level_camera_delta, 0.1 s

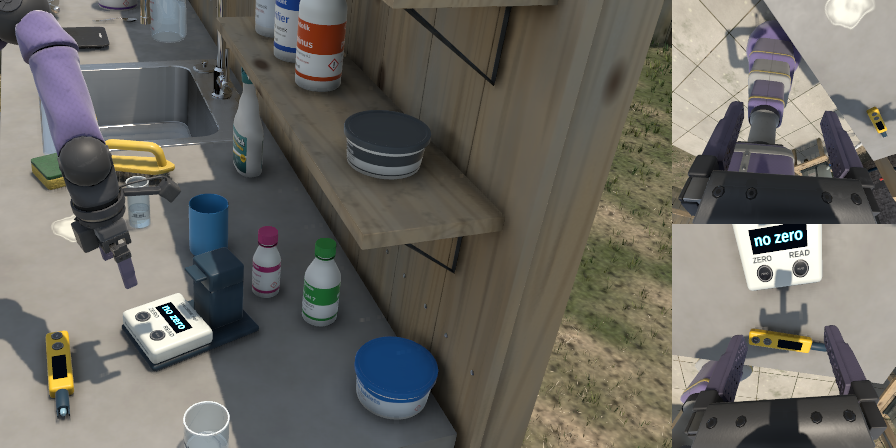R -257 654 877, 14 98 10, 59 0 -80, 68. L -578 518 1207, 0 100 0, 91 0 -42, 68. Camera 826, 5 54 84, 100 -9 0

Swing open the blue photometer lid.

R500500500500500500500 L500500500500500500500
